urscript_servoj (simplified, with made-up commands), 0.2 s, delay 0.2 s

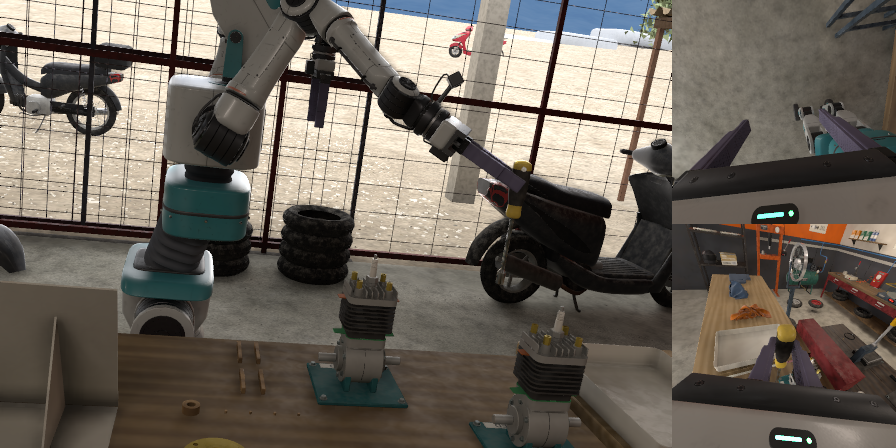R joints 155 -9 135 112 -59 -27 -108, 562 -515 439, 82 -38 -44, -42 -91 0, 29. L joints -8 127 40 111 -45 99 -139, 325 299 416, 0 0 -100, 0 -100 0, 128. Torso joints 395. Base. Camera -12 -1718 638, 21 95 -24, 97 -18 14
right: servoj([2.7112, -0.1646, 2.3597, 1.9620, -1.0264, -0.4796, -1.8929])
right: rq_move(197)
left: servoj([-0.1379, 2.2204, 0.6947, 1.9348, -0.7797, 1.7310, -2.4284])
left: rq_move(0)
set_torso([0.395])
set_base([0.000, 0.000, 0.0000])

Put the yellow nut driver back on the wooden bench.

right: servoj([2.7179, -0.1678, 2.3555, 1.9710, -1.0239, -0.4857, -1.8976])
right: rq_move(216)
left: servoj([-0.1285, 2.2151, 0.6951, 1.9423, -0.7783, 1.7344, -2.4236])
set_base([0.063, 0.000, 0.0010])
